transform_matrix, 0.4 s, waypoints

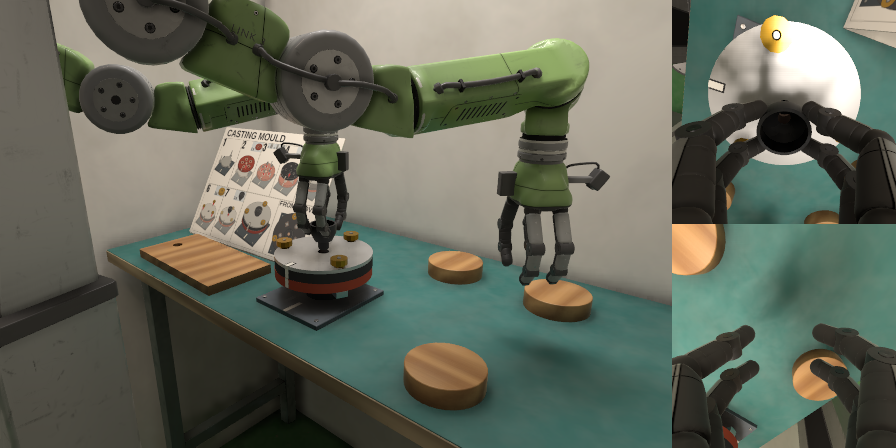R 372 -428 141, 0 0 -100, -84 -55 0, 49, tips 18 -33 147, 18 33 146, -18 33 147, -18 -32 147. L 384 -74 142, 0 0 -100, 99 12 0, 29, tips 18 23 146, 18 -22 146, -18 -23 146, -18 23 146. Base. Camera -304 -528 406, 81 50 -30, 52 -85 -2
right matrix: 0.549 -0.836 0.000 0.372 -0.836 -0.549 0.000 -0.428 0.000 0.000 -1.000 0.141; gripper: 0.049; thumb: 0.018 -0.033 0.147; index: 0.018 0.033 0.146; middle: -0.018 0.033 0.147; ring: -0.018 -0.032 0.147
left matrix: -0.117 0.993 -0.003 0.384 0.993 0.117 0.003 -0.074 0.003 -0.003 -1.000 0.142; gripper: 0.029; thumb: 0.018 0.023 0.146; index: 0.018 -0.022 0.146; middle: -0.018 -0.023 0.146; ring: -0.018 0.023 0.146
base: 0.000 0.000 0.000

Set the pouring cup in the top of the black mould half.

right matrix: 0.549 -0.836 0.000 0.372 -0.836 -0.549 0.000 -0.429 0.000 0.000 -1.000 0.141; gripper: 0.050; ring: -0.018 -0.033 0.147
left matrix: -0.117 0.993 -0.003 0.384 0.993 0.117 0.000 -0.074 0.000 -0.003 -1.000 0.134; gripper: 0.014; thumb: 0.018 0.015 0.143; index: 0.018 -0.012 0.143; middle: -0.018 -0.011 0.142; ring: -0.018 0.013 0.143
